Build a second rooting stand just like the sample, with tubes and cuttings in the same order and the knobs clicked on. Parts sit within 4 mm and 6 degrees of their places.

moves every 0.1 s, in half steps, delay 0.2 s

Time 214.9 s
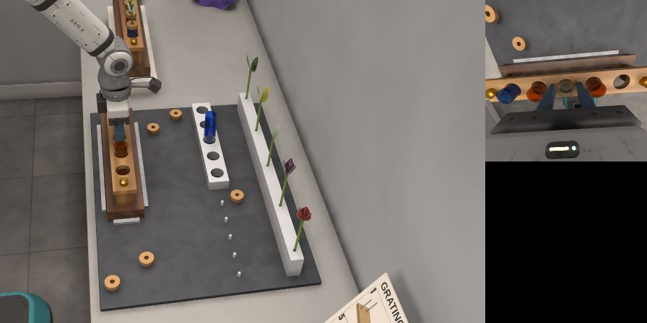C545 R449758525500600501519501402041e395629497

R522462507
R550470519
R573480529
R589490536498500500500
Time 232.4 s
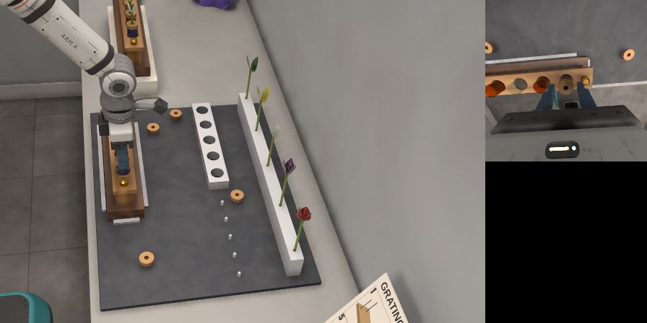C545 R454749498500600500519500402043e391624483

R520500448
R527520434
R532534422
R533546416
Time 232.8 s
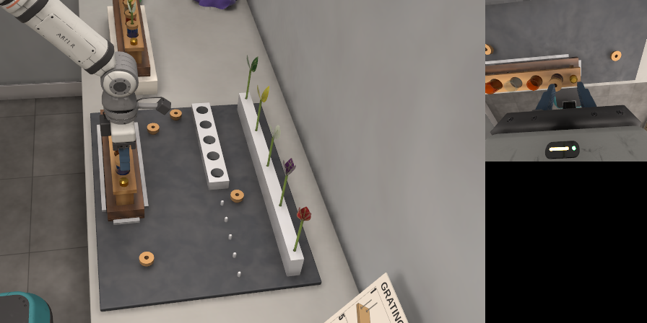C545 R457745491500600500519500402043e390624480

R534552413
R534556413
R534560413
R533562418
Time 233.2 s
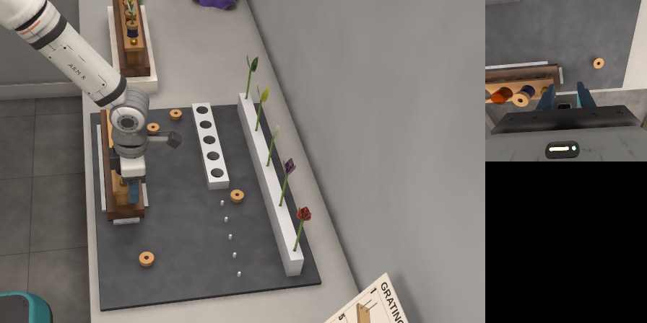C545 R464754474500600500519500402043e400629473

R531562424
R522554445
R512544466
R505528486
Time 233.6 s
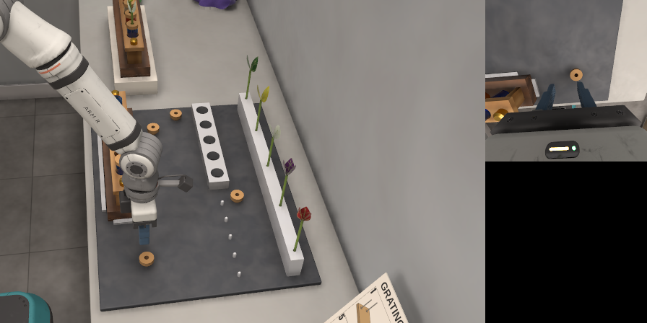C545 R471767456499600500519500402043e412638464

R501514496
R500506500
hold
hold
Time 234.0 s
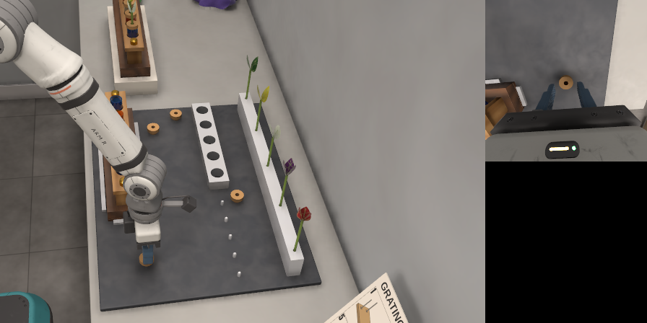C545 R473774452500600500519500402043e416642461

R500498500
hold
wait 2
R500516500
R498532500
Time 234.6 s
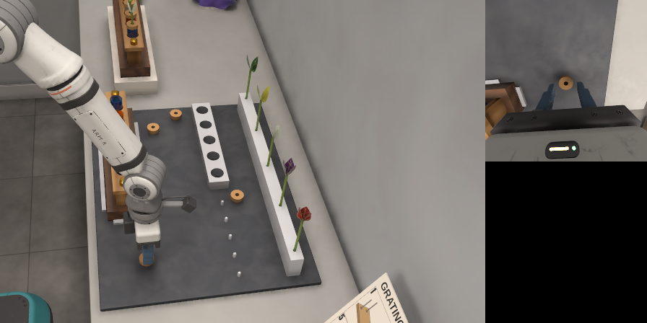C545 R473774452500600500519500402043e416642461

R498536500
R500528500
R500514500
hold
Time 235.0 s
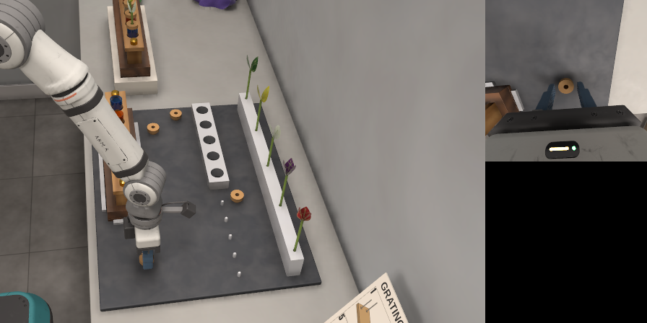C545 R472780452500600500519500402043e420646461

hold
R498500500502500500460
R500500500502500500460
R500500500500500500460
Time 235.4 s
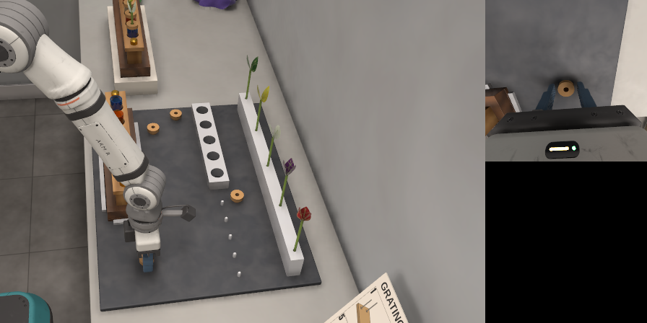C545 R472781452500600500519500402043e420646461

R500500500500500500467
hold
hold
hold
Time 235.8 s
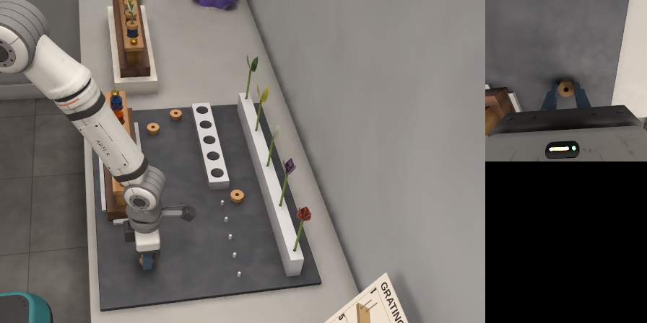C545 R473781452500600500519500402030e420646461

hold
R500480500
R498460500
R497438505
R495428512
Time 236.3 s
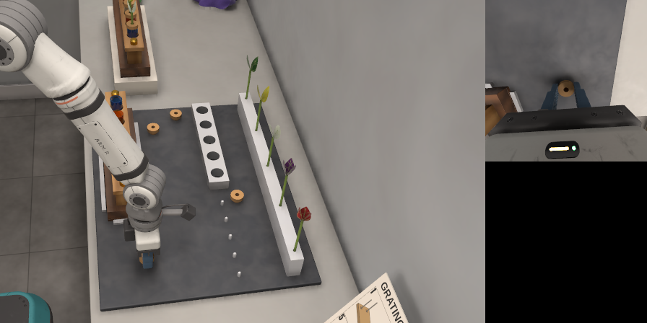C545 R473778452500600501519500402030e419646461

R493426522
R489430531
R487436540
R483442549
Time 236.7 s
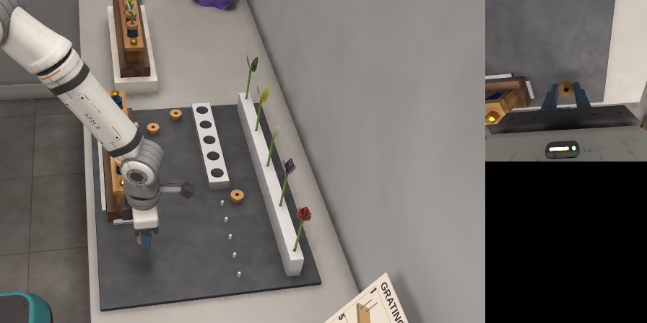C545 R471764455500600500519500402030e411637463

R478448561
R474452572
R469460582
R469468590
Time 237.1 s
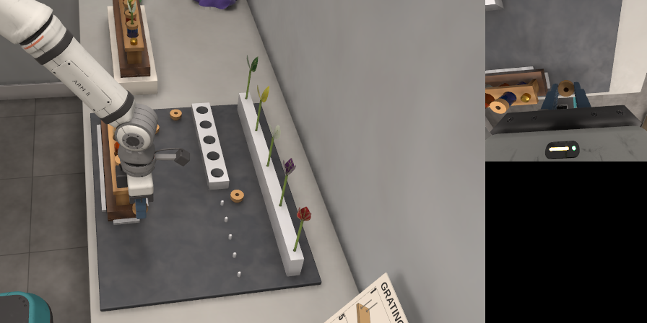C545 R467752466500600500519500402030e402630469

R466474595500500502500
R466478597
R465480599
R466484597
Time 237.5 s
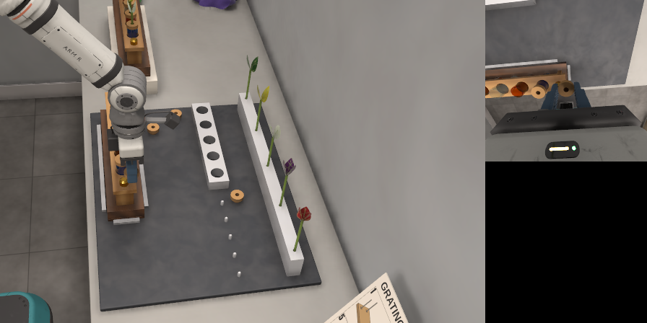C545 R460745488500600500519500402030e392624479

R469490592
R471502581
R479514559
R488522534
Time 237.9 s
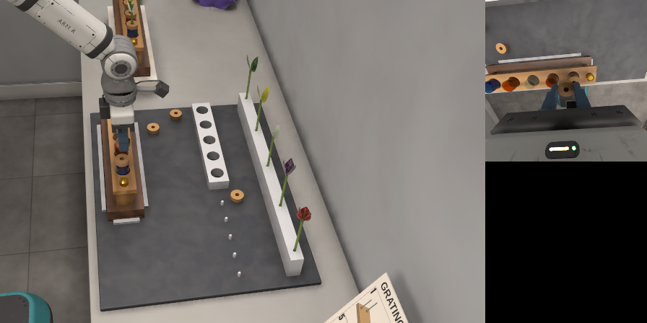C545 R454743505500600500519500402030e388623485

R495520514
R499514504
hold
hold
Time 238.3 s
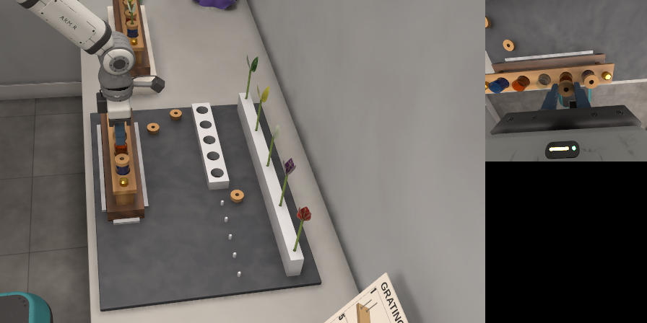C545 R452747512499600500519500402030e389624489

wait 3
R500508500
R502518500
R502522500
R500520500
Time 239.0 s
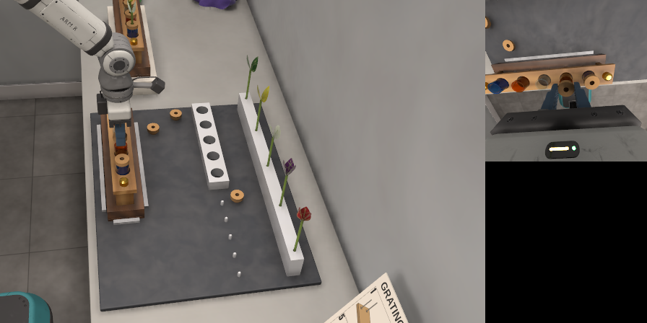C545 R452748512500600500519500402030e390624489

R500516500
R500512500
R500508500
hold
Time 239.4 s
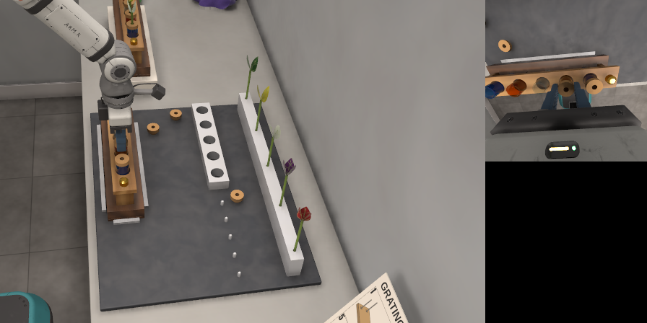C545 R452752512500600500519500402030e393626490

hold
R498504500500500500513
hold
hold
R500504500
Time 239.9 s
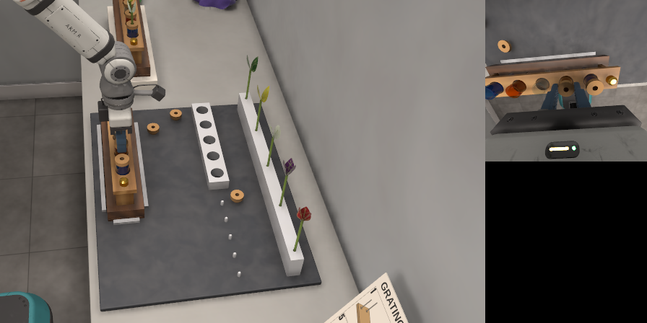C545 R452753512500600500519500402030e393626490

hold
hold
hold
hold
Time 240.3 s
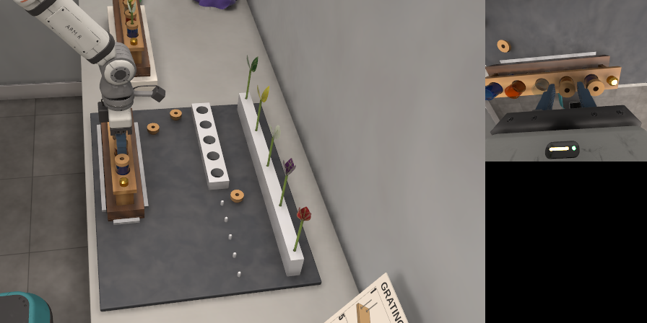C545 R452753512500600500519500402043e393626490

hold
R500482500
R502468500
R514466497
R532478496
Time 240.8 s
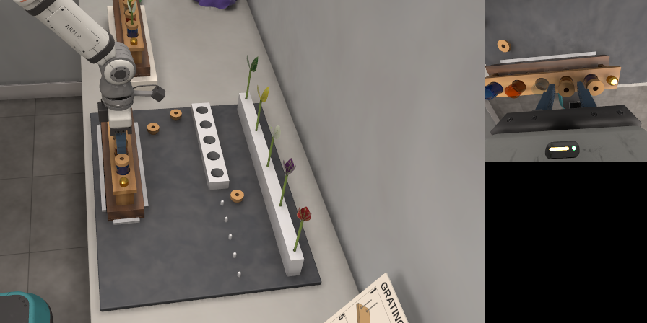C545 R452752512500600500519500402043e392626490

R562500493
R588520489
R601532485
R603536485
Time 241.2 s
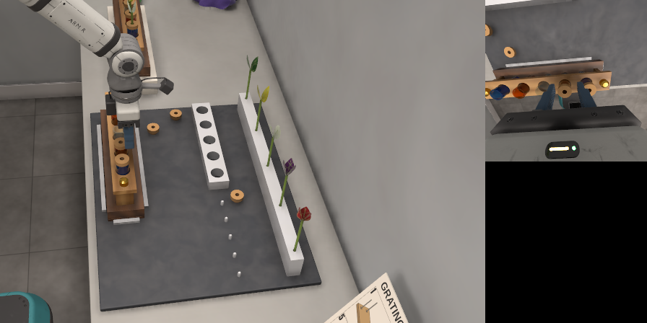C545 R459748511500600500519501402043e394627489

R601536485
R601536485
R601536485
R601536485
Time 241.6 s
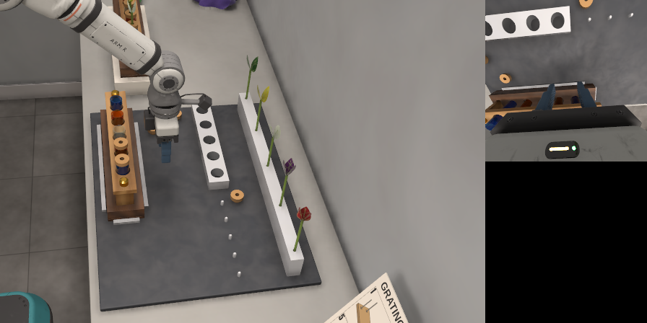C545 R480755508499600500519501402043e410638489

R601536485
R602536487
R599538486
R592540488
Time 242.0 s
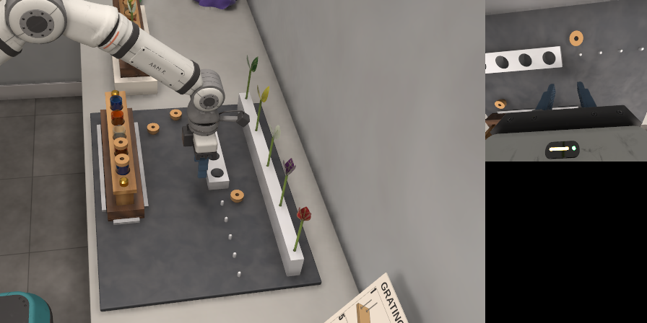C545 R501762505499600500519501402043e425654489

R568540492
R540534494500500498500
R518522498
R506512501
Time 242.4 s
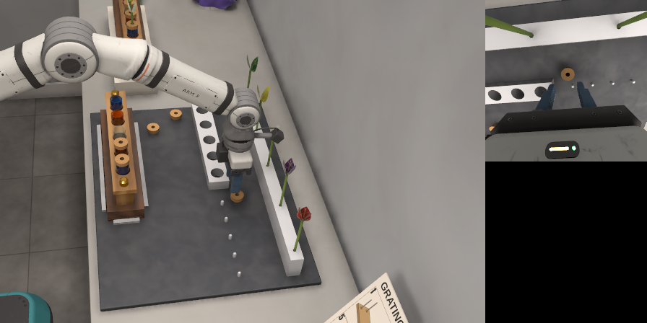C545 R520770502499600500519501402043e437673488

R500506502
R498502500
hold
hold
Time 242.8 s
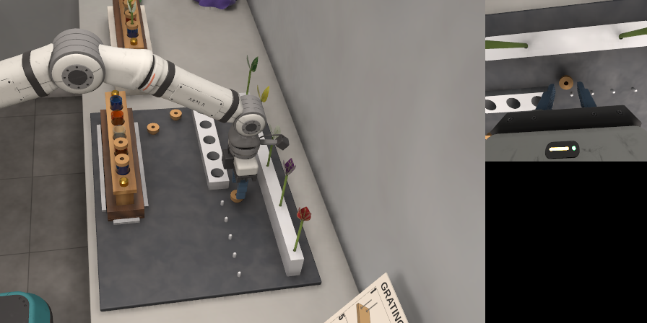C545 R522774502499600500519500402043e439677488

hold
R500516500
R500532500
R498536500
R498526500
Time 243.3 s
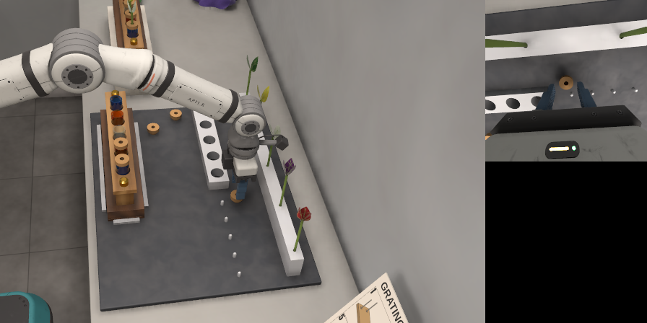C545 R522775502500600500519500402043e439678488

R500512500
R500504500
hold
R498500499500500500460
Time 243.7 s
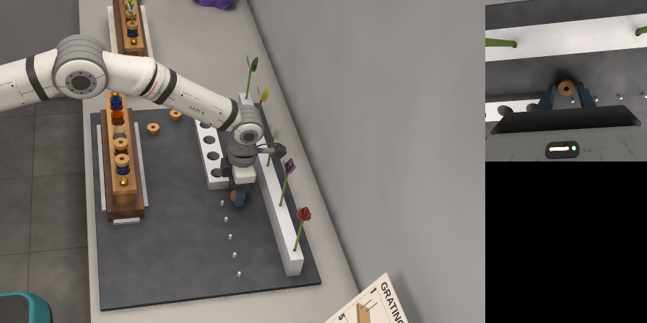C545 R522781502500600500519500402043e440681488

R500500500500500500460
R500500500500500500460
R500500500500500500462
hold
